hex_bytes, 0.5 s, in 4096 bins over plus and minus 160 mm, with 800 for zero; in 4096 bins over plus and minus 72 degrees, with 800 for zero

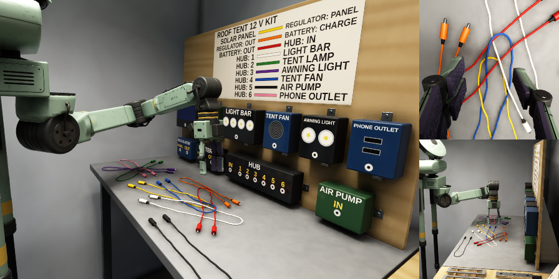R 13 218 774, 9 99 -8, -67 0 -75, 54. Base. Camera 350, 1 16 99, 100 -5 0

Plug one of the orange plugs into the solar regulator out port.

88C5DFA9A7A3801ABB8CF800800800
